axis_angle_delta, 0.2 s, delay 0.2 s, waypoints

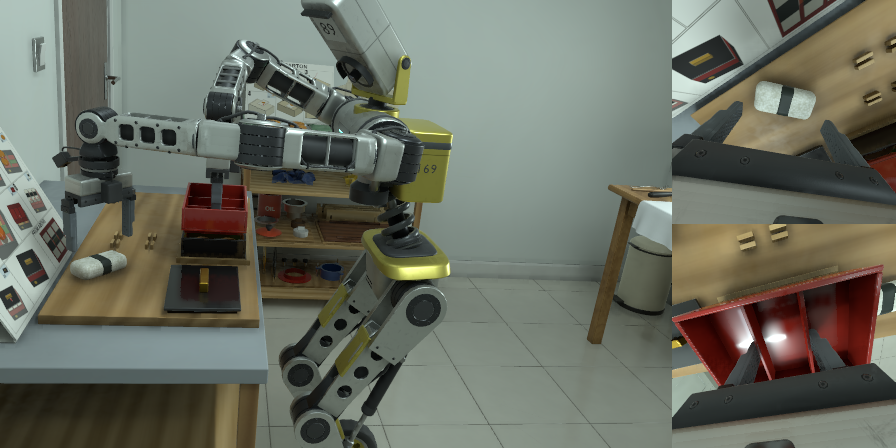R 389 71 113, 0 0 -100, -5 -100 0, 65. L 604 225 92, 0 0 -100, -72 -69 0, 110. Base. Camera 439 1413 537, -22 -92 -32, -98 20 10

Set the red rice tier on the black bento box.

right position: -0.1 0.1 -1.3; gripper: 5.5
left position: 0.0 0.0 0.0
base: 0.0 0.0 0.0
